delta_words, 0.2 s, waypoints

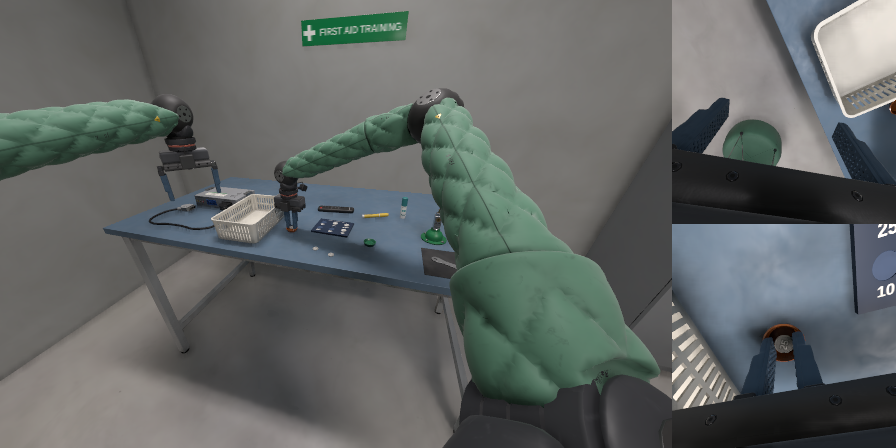R -175 416 795, 0 100 0, 94 0 -33, 19. L -414 223 632, 0 100 0, 81 0 58, 110. Camera 441, 0 46 89, 100 0 0

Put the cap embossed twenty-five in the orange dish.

R right 0 open 10 L right 0 tipaway 0
